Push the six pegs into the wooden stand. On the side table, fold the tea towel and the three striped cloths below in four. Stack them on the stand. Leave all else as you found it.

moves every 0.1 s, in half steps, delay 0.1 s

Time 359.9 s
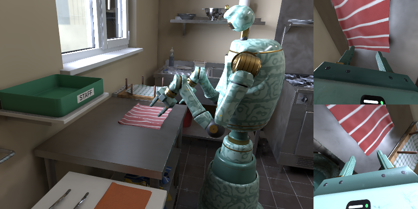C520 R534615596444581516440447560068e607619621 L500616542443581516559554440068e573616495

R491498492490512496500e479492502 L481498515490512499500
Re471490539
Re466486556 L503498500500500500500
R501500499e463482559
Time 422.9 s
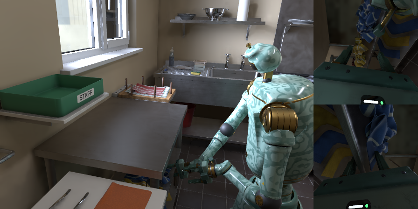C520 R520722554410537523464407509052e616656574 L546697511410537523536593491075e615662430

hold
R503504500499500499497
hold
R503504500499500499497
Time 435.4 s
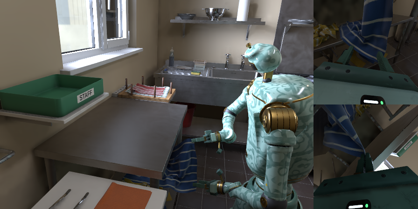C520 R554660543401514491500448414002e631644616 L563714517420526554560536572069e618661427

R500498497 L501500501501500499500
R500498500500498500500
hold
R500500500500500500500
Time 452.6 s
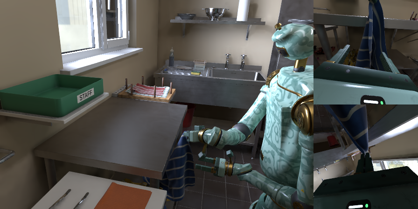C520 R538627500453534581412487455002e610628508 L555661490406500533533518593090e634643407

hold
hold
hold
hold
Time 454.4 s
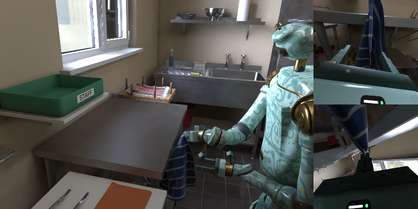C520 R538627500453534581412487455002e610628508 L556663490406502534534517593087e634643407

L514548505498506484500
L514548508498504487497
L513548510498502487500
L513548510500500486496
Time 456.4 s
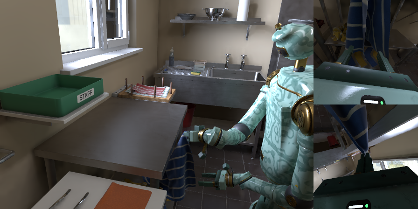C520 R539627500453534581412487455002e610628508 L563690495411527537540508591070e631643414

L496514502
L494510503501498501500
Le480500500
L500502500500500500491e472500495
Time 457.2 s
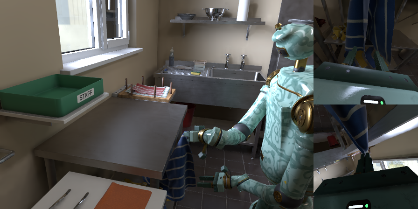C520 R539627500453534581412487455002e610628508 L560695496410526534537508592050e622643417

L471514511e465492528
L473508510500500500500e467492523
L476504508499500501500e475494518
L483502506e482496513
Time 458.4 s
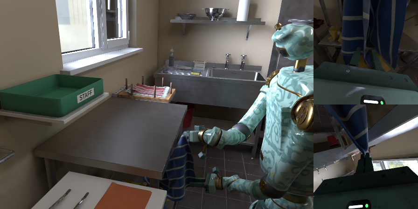C520 R538627500453534581412487455002e610628508 L551699500409524534536509593014e613641425

hold
hold
hold
hold
R504496510499496504500 L493494487496502502500
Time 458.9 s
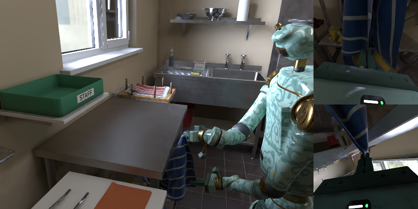C520 R538627500453534581412487455002e610628508 L551699500409524534536509593002e613641425

R509490520496490510500 L484486473487502502500
R512488531495482514500 L475480462482504502500
R515486536495478517500e523522580 L469474457477506503500
R515488539493478519500e527520581 L469470454475506503500
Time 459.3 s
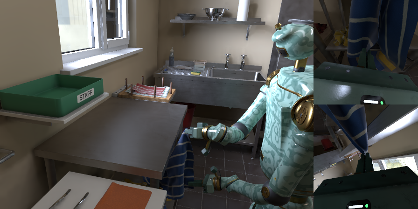C520 R540625505443532575418478447002e611631517 L547696493410527533538519590002e612642418

R511492538488478519500e527514581 L471466453473506505500
R509498537482482519500 L475464457472506506500
R509500537476488516500 L476460461469506509500
R511502535473492516500 L478460462469508509500
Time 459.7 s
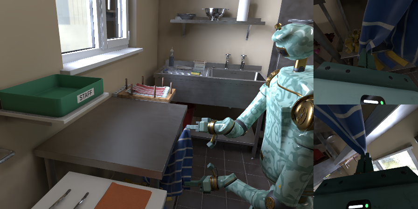C520 R543624512429530563430463439002e617634534 L541689485410530532541535584002e609642404

R509502534473492516500 L481458462469508509500
R508500532473490516500 L482456466469508509500e478488457
R506500528473490516500 L485454469468508508500
R505500524473490516500 L484452471468508508500
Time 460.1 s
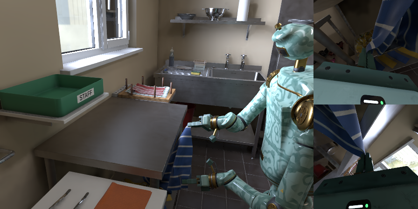C520 R545624520420533550441441444002e623633549 L536679476410531530543559568002e606640394

R505500521472490515500 L484450471469508509500
R506502520472494512500 L485446472470508508500
R505502518471498511500 L487442473469508506500
R505502515470500508500e519488535 L487440476470508505500e472482471
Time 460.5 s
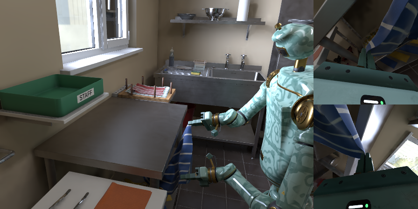C520 R546625525414533538451425456002e629630561 L533668470410533528543575550002e602637386

R503504514472500506500 L488438478472508506500e471482475
R500502514473500505500 L490438479472508506500e475484479
R500504511473500505500 L490436482473506505500e476484485
R500502508473500508500 L491434483473506505500
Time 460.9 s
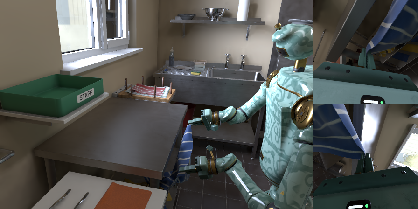C520 R546626528412536530455415473002e633628567 L530654465410535526542586530002e596634380

R499502507475500506500 L491434486473506505500
R497500503475502503500 L493434487475508503500
R497496500476504502500 L493434490476508502500
R497490500480506500500 L493434490479508499500
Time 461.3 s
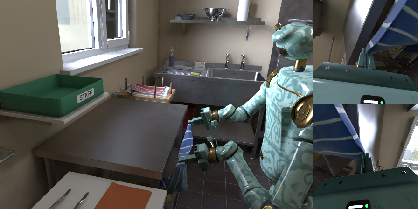C520 R545626529411538524459409491002e637626571 L528640462411538524541591510002e591630378

R497486500482506499500 L496436493480508498500e470486508
R497482500483506498500 L496442496482506499500e471486511
R497482500486506497500 L496448496486506500500e476492513
R497484500489506500500 L497460497490504499500e483496512
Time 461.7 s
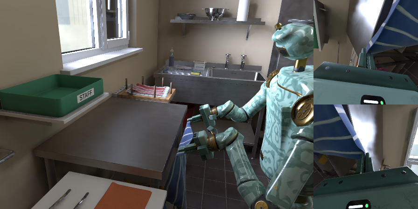C520 R545623529412542523458409505002e636628568 L527627460412542523542591495002e585627380

R499488499492504500500 L499470499492504500500
R500492500 L500482500494502500500
hold
hold
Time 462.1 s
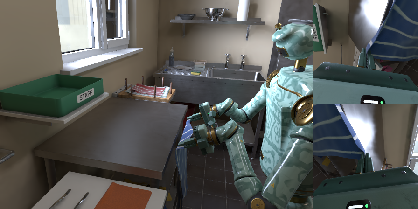C520 R544621529413543522458410511002e635629566 L527622460413544523542590489002e582626382

hold
hold
R500490500e505500489 L501492501e513504507
R503476500e514496477 L503476500e530500515
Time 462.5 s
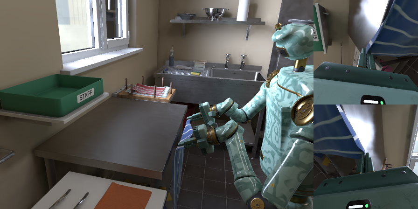C520 R544621529413543523458410511002e635629566 L527622460413544522542590489002e582626382

R503460500e518484470 L503460500501500501500e536488518
R503450500e516476469 L503450500e534480519
R501446499e511472469 L501446499e530476523
R501452499e509468476 L501452499e524472518
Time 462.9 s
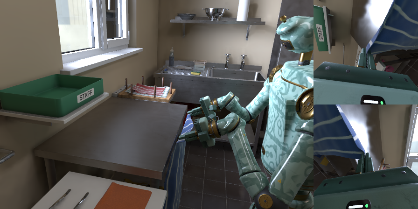C520 R544612529413543522458410511002e637626560 L527612460413543523542590490002e589625386

R501460499500502503500e511466483 L500458500e520468511
R501462501e514466486 L500462500e519466509
R500460500500500500500e510466484 L500462500e519466509
R500460500e510464484 L501460501e519466509
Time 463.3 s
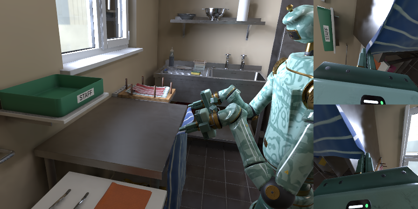C520 R545602529412543523459409511002e640619556 L527603460413543523542590490002e594618389

R500460500e511464483 L503460500e521468512
R500462500e512466481 L501462499e523468514
R501472499e517466483 L500472500e524468509
Re515480484 L500486500e524482509
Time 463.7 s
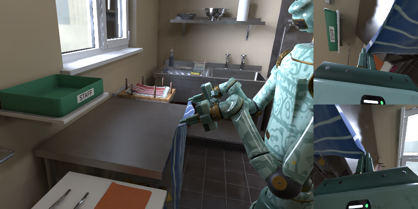C520 R544595529413543523458410511002e642611552 L527596460413543523542590490002e598611391

R500498500 Le514498508
L500500500
R499496501500500500500
hold
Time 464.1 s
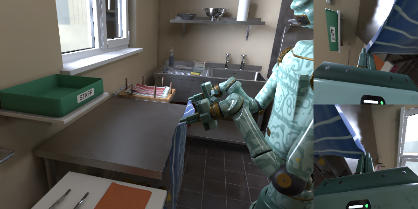C520 R544594529413543523458410511002e644609550 L527595460413543523542590489002e602609393

hold
hold
hold
hold
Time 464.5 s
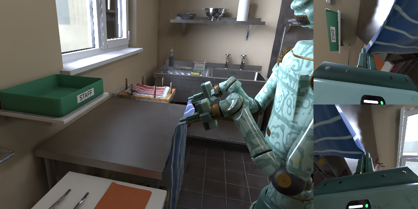C520 R544594529413543523458410511002e644609550 L527594460413543523542590490002e601609393

hold
hold
hold
hold
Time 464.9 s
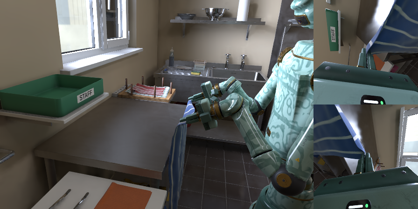C520 R544594529413543523458410511002e644609550 L527594460413543523542590490002e601609393

hold
hold
hold
hold
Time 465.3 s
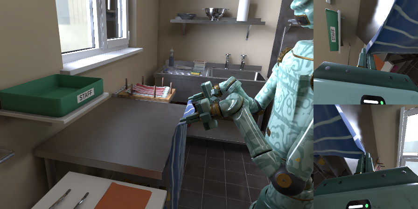C520 R544594529413543523458410511002e644609550 L527594460413543523542590490002e601609393

hold
hold
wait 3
B500497500
B500490500
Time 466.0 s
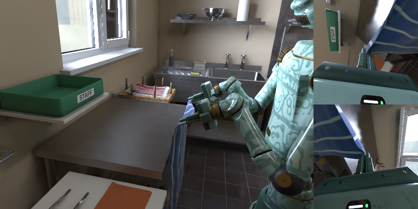C520 R544594529413543523458410511002e644609550 L527594460413543523542590490002e601609393

B500479500
B500469500
B500461500
B500455500
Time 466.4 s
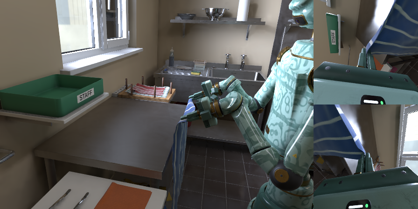C520 R546593537413543523458410511002e646609558 L529594468413543523542590490002e603609401

B500450501
B500449501
B500449500
B500452500
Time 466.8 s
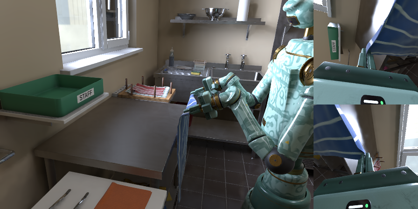C520 R551594558413543523458410511002e651609578 L534594488413543522542590490002e609609421

B500457500
B500464500
B500474500
B500484500
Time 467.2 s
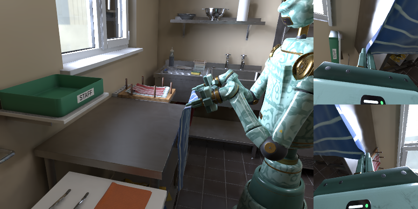C520 R556594576413543523458410511002e655609596 L539594507413543522542590489002e613609439

B501494500
B504499500
B507500500
B512500500
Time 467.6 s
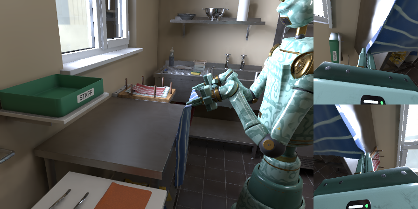C520 R557593580413543523458410511002e656609601 L539594510413543522542590490002e614609443

B517501500
B520501500
B523500500
B526500500
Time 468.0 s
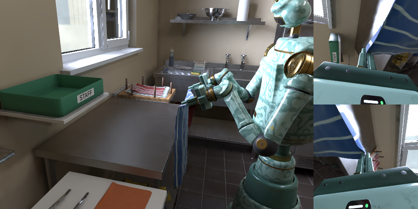C520 R550594581413543523458410511002e649609602 L532594512413543522542590490002e607609445

B529500500
B530500500
B531500501
B530500501
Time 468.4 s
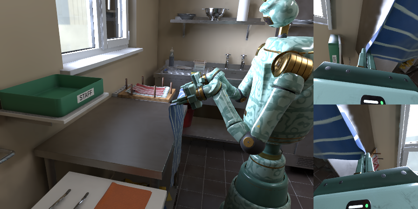C520 R538594584413543523458410511002e637609605 L521594515413543522542590490002e595609448

B529500500
B528500500
B525500500
B522500500
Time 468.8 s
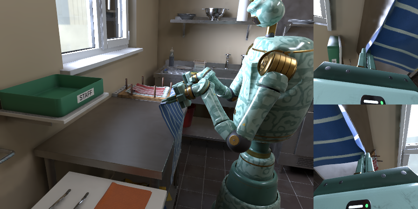C520 R525594587413543523458410511002e625609608 L508594518413543522542590490002e583609451

B519500500
B515500500
B510500500
B506500500
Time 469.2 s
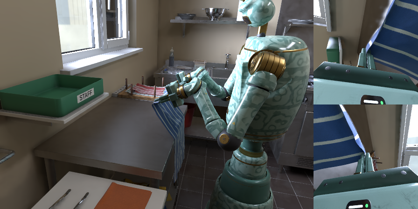C520 R517594589413543523458410511002e617609610 L500594520413543522542590490002e575609453

hold
hold
hold
hold
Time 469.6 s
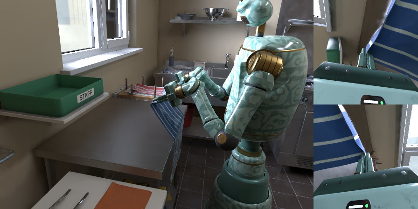C520 R516594590413543523458410511002e615609611 L499594521413543522542590490002e574609453

hold
hold
hold
hold
